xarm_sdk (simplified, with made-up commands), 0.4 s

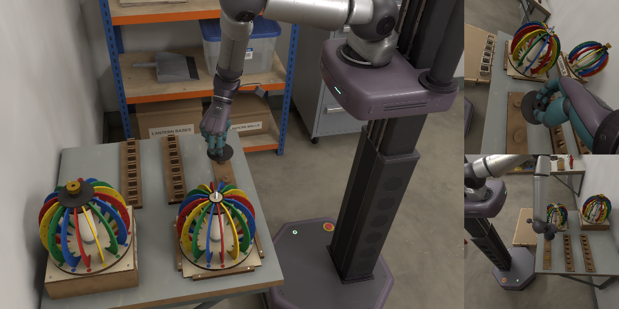R 430 -44 126, 0 0 -100, 53 85 0, 20, tips 15 29 124, 24 65 125, 6 63 125, -10 43 56, -22 42 51. Base. Camera 593 923 991, -15 -72 -67, -98 19 1
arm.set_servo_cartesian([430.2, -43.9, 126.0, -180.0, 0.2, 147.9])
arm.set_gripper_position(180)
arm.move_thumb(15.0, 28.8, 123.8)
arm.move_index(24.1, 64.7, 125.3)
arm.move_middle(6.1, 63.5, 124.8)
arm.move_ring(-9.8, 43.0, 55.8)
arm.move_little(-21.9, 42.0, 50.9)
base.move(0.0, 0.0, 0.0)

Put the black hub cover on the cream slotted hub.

arm.set_servo_cartesian([454.0, 72.2, 192.7, -180.5, -0.3, 143.4])
arm.set_gripper_position(42)
arm.move_thumb(18.0, 52.4, 115.6)
arm.move_index(21.8, 51.1, 120.6)
arm.move_middle(5.9, 51.9, 119.9)
arm.move_ring(-9.9, 43.3, 55.6)
arm.move_little(-21.2, 41.2, 51.7)
